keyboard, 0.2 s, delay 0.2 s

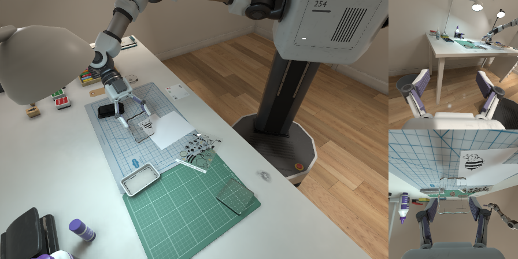R -192 457 472, 52 62 -59, 75 0 66, 69. L 712 443 150, -99 7 -13, -14 -14 98, 96. Camera 532, -1 73 68, 100 1 0

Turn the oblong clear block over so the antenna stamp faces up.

R> a8 f7 w9 i2 j2 x7
